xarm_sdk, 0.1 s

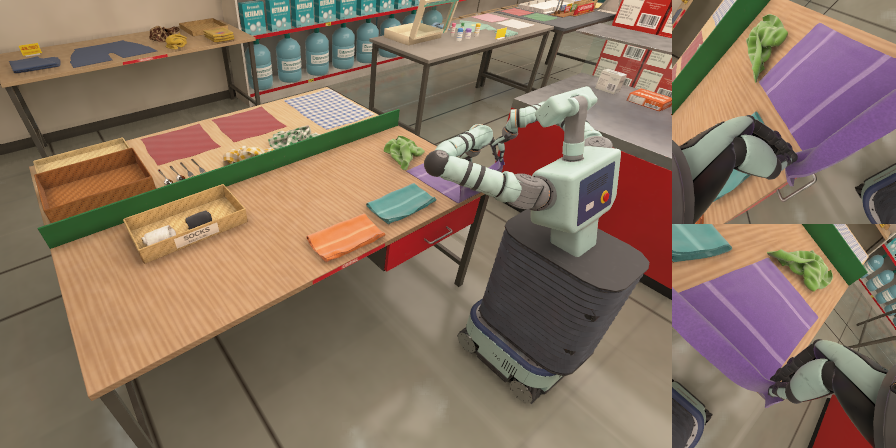R 437 -91 888, -38 0 -93, 93 1 -38, 0, tips 13 31 105, 19 42 106, 4 42 105. L 434 131 888, -37 -6 -93, -91 -15 38, 0, tips 12 -43 101, 19 -40 103, 4 -45 105. Base. Camera -421 1405 1814, 63 -44 -64, -58 -82 0
right.set_servo_cartesian([436.5, -90.6, 888.2, -157.8, -0.1, 90.5])
right.set_gripper_position(0)
right.move_thumb(13.3, 31.5, 105.5)
right.move_index(18.6, 42.5, 105.6)
right.move_middle(4.2, 41.8, 105.3)
left.set_servo_cartesian([434.5, 131.2, 887.7, 157.9, 0.3, -80.9])
left.set_gripper_position(0)
left.move_thumb(12.4, -42.6, 100.7)
left.move_index(18.6, -40.4, 103.3)
left.move_middle(4.1, -45.4, 104.7)
base.move(0.0, 0.0, 0.0)

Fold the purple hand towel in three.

right.set_servo_cartesian([445.0, -90.6, 866.9, -154.7, -0.2, 90.4])
right.move_thumb(17.6, 67.5, 85.7)
right.move_index(14.6, 19.5, 93.6)
right.move_middle(3.9, 30.3, 98.0)
left.set_servo_cartesian([442.9, 132.1, 866.5, 154.8, 0.3, -80.9])
left.move_thumb(16.4, -62.3, 88.6)
left.move_index(15.9, -27.2, 95.5)
left.move_middle(3.9, -35.8, 99.5)
